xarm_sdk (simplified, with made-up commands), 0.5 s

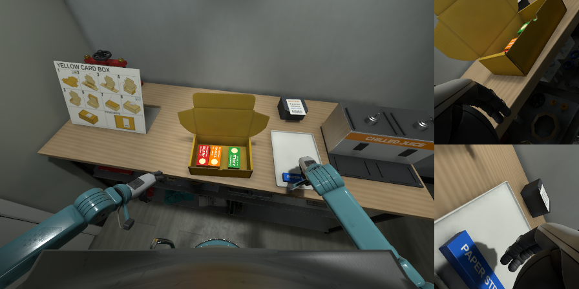R 398 -350 810, -3 -34 -94, 99 -10 0, 48, tips 15 15 124, 21 78 125, 4 79 125. L 345 237 795, 12 -7 -99, -86 49 -14, 64, tips 15 -7 124, 21 -87 125, 4 -86 125. Base. Head 0 54. Camera 123 0 1406, 58 0 -81, 0 -100 0
right.set_servo_cartesian([397.6, -349.9, 810.0, 179.9, 20.2, 84.0])
right.set_gripper_position(426)
right.move_thumb(15.3, 15.5, 124.2)
right.move_index(20.9, 78.4, 125.0)
right.move_middle(4.4, 78.7, 125.0)
left.set_servo_cartesian([344.6, 236.6, 794.9, -171.9, 0.0, -119.9])
left.set_gripper_position(566)
left.move_thumb(15.0, -7.4, 124.4)
left.move_index(20.7, -86.5, 125.2)
left.move_middle(4.4, -86.1, 125.1)
base.move(0.0, 0.0, 0.0)
head.move(0.0, 54.5)

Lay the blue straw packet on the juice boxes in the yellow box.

right.set_servo_cartesian([397.0, -348.7, 780.6, 179.7, 20.1, 84.3])
right.set_gripper_position(397)
right.move_thumb(15.3, 18.5, 124.2)
right.move_index(20.9, 76.3, 125.0)
right.move_middle(4.4, 76.7, 125.0)
left.set_servo_cartesian([344.6, 236.4, 795.3, -171.9, 0.0, -119.9])
left.set_gripper_position(568)
left.move_thumb(14.8, -7.4, 124.4)
left.move_middle(4.4, -86.1, 125.0)
base.move(0.0, -0.1, 0.0)
